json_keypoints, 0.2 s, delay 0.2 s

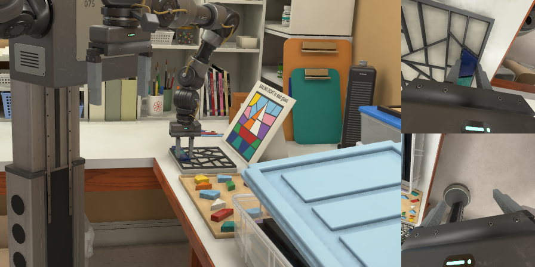R 512 -348 468, 0 0 -100, 0 -100 0, 110. L -20 558 45, 0 0 -100, -64 -76 0, 33. Base. Camera 1233 -1108 673, -56 79 -25, 81 59 5
{"right": {"points": [512.1, -347.5, 588.2, 512.0, -282.5, 468.2, 512.0, -412.5, 468.2]}, "left": {"points": [-20.2, 556.9, 164.6, -37.4, 537.1, 44.4, -2.9, 578.0, 44.7]}, "base": [0.0, 0.0, 0.000]}

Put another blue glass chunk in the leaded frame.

{"right": {"points": [512.0, -347.9, 588.1, 511.9, -282.8, 468.2, 511.9, -412.8, 468.1]}, "left": {"points": [-20.2, 556.7, 161.0, -42.3, 531.3, 40.9, 1.8, 583.7, 41.2]}, "base": [0.2, 0.1, 0.000]}
